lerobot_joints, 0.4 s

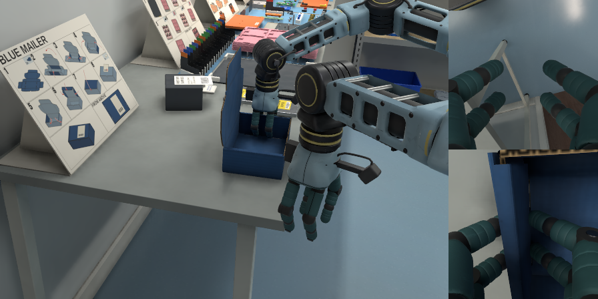R joints 104 38 -124 77 -80 72 124, 556 -290 17, 0 -13 -99, 1 99 -13, 6, tips 19 -11 127, 19 12 129, -19 13 129, -19 -9 127. L joints 130 65 -124 121 -74 85 120, 403 259 141, 0 -1 -100, 34 94 -1, 36, tips 19 26 131, 19 -26 131, -19 -27 131, -19 26 131. Torso joints 616. Base. Camera 400 902 592, 19 -86 -47, -97 -24 4
{"right_j1.pos": 103.5, "right_j2.pos": 38.5, "right_j3.pos": -124.3, "right_j4.pos": 76.6, "right_j5.pos": -79.6, "right_j6.pos": 71.8, "right_j7.pos": 124.3, "right_grip.pos": 6, "right_thumb_x.pos": 18.9, "right_thumb_y.pos": -10.8, "right_thumb_z.pos": 127.4, "right_index_x.pos": 18.6, "right_index_y.pos": 11.6, "right_index_z.pos": 128.7, "right_middle_x.pos": -18.6, "right_middle_y.pos": 12.9, "right_middle_z.pos": 128.8, "right_ring_x.pos": -18.6, "right_ring_y.pos": -9.1, "right_ring_z.pos": 127.3, "left_j1.pos": 130.3, "left_j2.pos": 65.3, "left_j3.pos": -123.8, "left_j4.pos": 120.6, "left_j5.pos": -74.2, "left_j6.pos": 84.8, "left_j7.pos": 119.8, "left_grip.pos": 32, "left_thumb_x.pos": 18.9, "left_thumb_y.pos": 25.7, "left_thumb_z.pos": 131.0, "left_index_x.pos": 18.6, "left_index_y.pos": -26.2, "left_index_z.pos": 131.0, "left_middle_x.pos": -18.6, "left_middle_y.pos": -26.5, "left_middle_z.pos": 131.4, "left_ring_x.pos": -18.6, "left_ring_y.pos": 25.9, "left_ring_z.pos": 131.3, "t1.pos": 616.2, "forward.pos": 0.0, "left.pos": 0.0, "turn_left.pos": 0.0}

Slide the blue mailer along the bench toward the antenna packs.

{"right_j1.pos": 103.0, "right_j2.pos": 38.3, "right_j3.pos": -124.5, "right_j4.pos": 75.2, "right_j5.pos": -79.6, "right_j6.pos": 72.0, "right_j7.pos": 123.0, "right_grip.pos": 0, "right_thumb_x.pos": 18.9, "right_thumb_y.pos": -7.4, "right_thumb_z.pos": 125.9, "right_index_x.pos": 18.6, "right_index_y.pos": 8.5, "right_index_z.pos": 127.3, "right_middle_x.pos": -18.6, "right_middle_y.pos": 6.9, "right_middle_z.pos": 126.8, "right_ring_x.pos": -18.6, "right_ring_y.pos": -5.1, "right_ring_z.pos": 125.3, "left_j1.pos": 130.2, "left_j2.pos": 64.9, "left_j3.pos": -123.8, "left_j4.pos": 120.3, "left_j5.pos": -74.1, "left_j6.pos": 84.9, "left_j7.pos": 119.9, "left_grip.pos": 32, "left_thumb_x.pos": 18.9, "left_thumb_y.pos": 25.0, "left_thumb_z.pos": 130.5, "left_index_x.pos": 18.6, "left_index_y.pos": -26.1, "left_index_z.pos": 131.0, "left_middle_x.pos": -18.6, "left_middle_y.pos": -27.0, "left_middle_z.pos": 131.3, "left_ring_x.pos": -18.6, "left_ring_y.pos": 25.9, "left_ring_z.pos": 131.3, "t1.pos": 616.0, "forward.pos": -0.1, "left.pos": 0.0, "turn_left.pos": 0.0}
